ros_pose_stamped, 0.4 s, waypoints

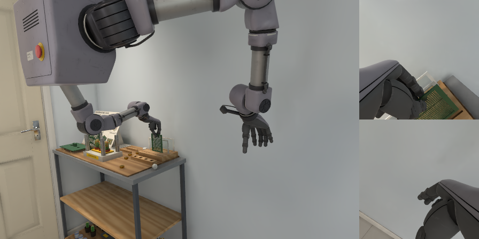R 487 -386 218, 0 0 -100, 100 0 0, 96, tips 15 -12 123, 26 105 124, 5 106 125, -16 106 122, -40 102 103. L 613 271 165, 13 -1 -99, -99 7 -13, 0, tips 15 -41 123, 21 -53 125, 5 -52 124, -12 -42 56, -28 -39 52. Base. Camera -321 -731 453, 75 65 -14, 65 -76 -4
right_pose: {position: {x: 0.4871, y: -0.3864, z: 0.2185}, orientation: {x: 0.707, y: 0.707, z: 0.000, w: 0.000}}
right_gripper: {position: 0.0960}
right_thumb: {thumb_x: 0.0150, thumb_y: -0.0121, thumb_z: 0.1231}
right_index: {index_x: 0.0259, index_y: 0.1054, index_z: 0.1244}
right_middle: {middle_x: 0.0050, middle_y: 0.1063, middle_z: 0.1253}
right_ring: {ring_x: -0.0161, ring_y: 0.1062, ring_z: 0.1217}
right_little: {little_x: -0.0397, little_y: 0.1020, little_z: 0.1032}
left_pose: {position: {x: 0.6131, y: 0.2710, z: 0.1652}, orientation: {x: -0.681, y: 0.729, z: -0.049, w: 0.047}}
left_gripper: {position: 0.0000}
left_thumb: {thumb_x: 0.0146, thumb_y: -0.0405, thumb_z: 0.1232}
left_index: {index_x: 0.0209, index_y: -0.0528, index_z: 0.1251}
left_middle: {middle_x: 0.0050, middle_y: -0.0518, middle_z: 0.1245}
left_ring: {ring_x: -0.0117, ring_y: -0.0423, ring_z: 0.0560}
left_little: {little_x: -0.0276, little_y: -0.0395, little_z: 0.0517}
base: {forward: 0.0000, left: 0.0000, turn_left: 0.000}

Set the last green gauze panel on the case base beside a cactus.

right_pose: {position: {x: 0.4870, y: -0.3863, z: 0.2185}, orientation: {x: 0.707, y: 0.707, z: 0.000, w: 0.000}}
left_pose: {position: {x: 0.5662, y: 0.3518, z: 0.2005}, orientation: {x: -0.833, y: 0.550, z: -0.039, w: 0.056}}
left_thumb: {thumb_x: 0.0188, thumb_y: -0.0692, thumb_z: 0.1084}
left_index: {index_x: 0.0199, index_y: -0.0358, index_z: 0.1171}
left_middle: {middle_x: 0.0050, middle_y: -0.0382, middle_z: 0.1163}
left_ring: {ring_x: -0.0116, ring_y: -0.0426, ring_z: 0.0558}
left_little: {little_x: -0.0274, little_y: -0.0397, little_z: 0.0515}
base: {forward: -0.0001, left: 0.0002, turn_left: 0.000}
